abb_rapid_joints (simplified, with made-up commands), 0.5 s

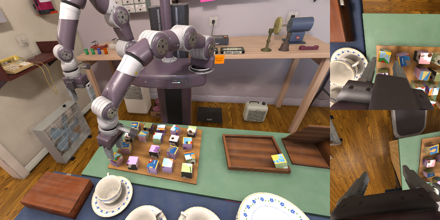R joints 35 9 20 119 0 32 -35, 310 -364 954, 0 0 -100, 0 100 0, 94. L joints -32 62 10 54 11 51 -76, 514 -132 846, -3 -15 -99, -98 19 0, 49. Torso joints 688. Base. Camera 894 202 1357, -78 -22 -59, -20 98 -9
T_ROB_R: MoveAbsJ [34.9,8.7,20.2,119.4,0.0,31.7,-34.9], v10, fine, tool0;
T_ROB_R: g_MoveTo 94.0;
T_ROB_L: MoveAbsJ [-31.9,62.4,9.8,54.3,10.6,50.8,-75.9], v10, fine, tool0;
T_ROB_L: g_MoveTo 48.7;
Set_torso [688.4];
Set_base [0.0,0.0,0.0];

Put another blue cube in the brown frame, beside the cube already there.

T_ROB_R: MoveAbsJ [34.9,8.8,20.2,119.3,0.0,31.8,-34.9], v10, fine, tool0;
T_ROB_L: MoveAbsJ [-32.3,64.7,9.4,52.2,11.7,50.7,-77.7], v30, fine, tool0;
Set_base [0.0,-0.1,0.0];
